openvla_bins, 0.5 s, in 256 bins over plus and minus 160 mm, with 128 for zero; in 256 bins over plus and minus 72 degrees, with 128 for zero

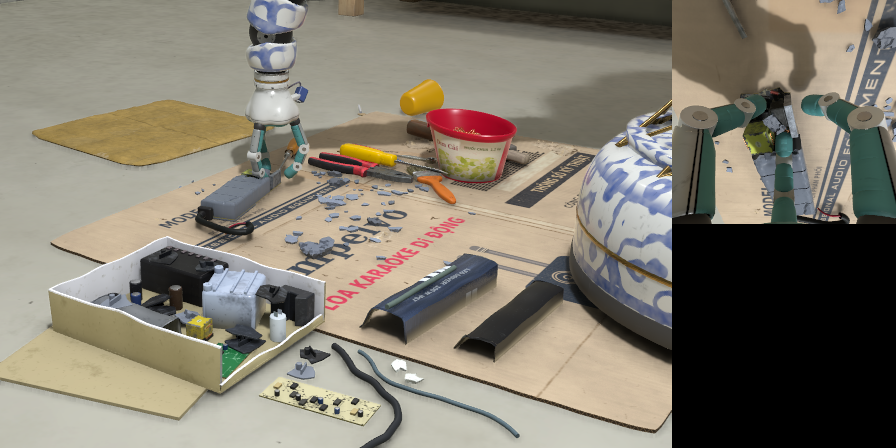R -110 -94 1676, -1 92 40, 48 35 -80, 39, tips 0 -27 147, 23 13 146, -24 14 146. Camera 549, 2 -93 -36

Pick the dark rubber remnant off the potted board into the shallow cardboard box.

126 128 127 125 121 126 72 128 128 128 128 128 128 128 128 128
